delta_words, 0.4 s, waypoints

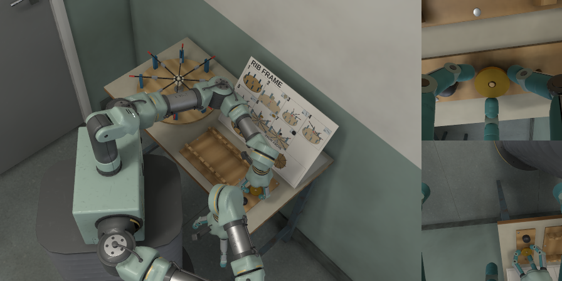R 87 1367 575, 0 100 0, -9 0 100, 142, tips 0 -82 147, 71 41 147, -71 41 147. L 230 1561 842, 0 100 0, 43 0 90, 44, tips 0 29 147, 27 -15 146, -26 -15 147. Base. Camera 1592, 4 83 56, 100 -4 0

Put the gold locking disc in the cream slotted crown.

R right 0 tipaway 0 L down 2 close 8t500498500i496502500m504503500 B500500500
